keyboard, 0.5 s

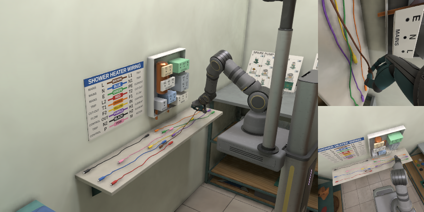R 255 772 1887, 31 80 52, -84 -3 54, 0, tips 15 33 90, 15 53 91, 5 38 52. Base. Camera 835, 0 37 93, 100 -1 0

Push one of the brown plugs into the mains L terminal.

> d47 r40 w79 i5 q12 j1 x1 thumb 1 4 -2 index 0 -3 -1
